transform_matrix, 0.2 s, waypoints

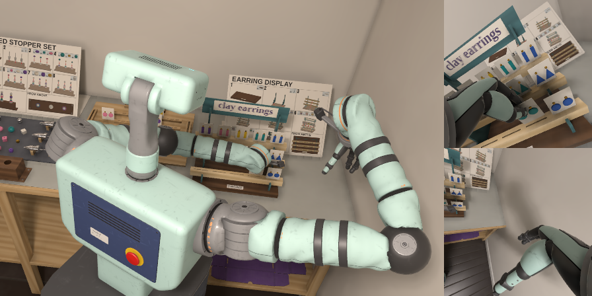R 358 -352 422, -23 13 -96, 84 -48 -27, 81, tips 13 -10 103, 18 89 104, 3 90 105. L 568 -82 123, 29 -9 -95, -78 -60 -18, 0, tips 11 -33 104, 18 -42 105, 3 -45 105. Base. Camera -461 -389 1089, 69 30 -65, 49 -87 11
right matrix: 0.496 0.838 -0.229 0.358 0.868 -0.477 0.135 -0.352 0.004 -0.265 -0.964 0.422; gripper: 0.081; thumb: 0.013 -0.010 0.103; index: 0.018 0.089 0.104; middle: 0.003 0.090 0.105
left matrix: 0.555 -0.779 0.293 0.568 -0.795 -0.600 -0.089 -0.082 0.245 -0.183 -0.952 0.123; gripper: 0.000; thumb: 0.011 -0.033 0.104; index: 0.018 -0.042 0.105; middle: 0.003 -0.045 0.105
base: 0.000 0.000 0.000

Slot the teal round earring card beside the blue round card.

right matrix: 0.496 0.838 -0.228 0.357 0.868 -0.478 0.133 -0.351 0.003 -0.264 -0.964 0.422
left matrix: 0.488 -0.764 0.421 0.560 -0.820 -0.567 -0.079 -0.084 0.299 -0.307 -0.903 0.122; thumb: 0.014 -0.043 0.101; index: 0.017 -0.034 0.103; middle: 0.003 -0.042 0.104
